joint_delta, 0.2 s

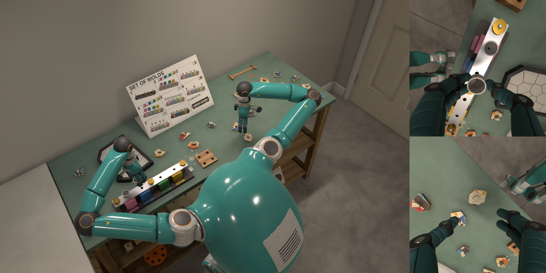R joints -38 92 86 134 -69 99 100, 287 -390 108, 0 -1 -100, -51 86 0, 67, tips 0 -43 145, 12 42 147, -12 42 147. L joints 117 74 -58 117 -71 104 80, 434 180 150, 0 1 -100, 99 11 0, 24, tips 0 21 145, 12 -20 147, -12 -20 147. Torso joints 356. Base. Camera -374 516 1354, 47 -45 -76, -75 -66 -7

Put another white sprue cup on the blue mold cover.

R500500500500500500500501t500500500i500500500m500500500 L476495496521481473503485t500491497i500508498m500507498 B500500500
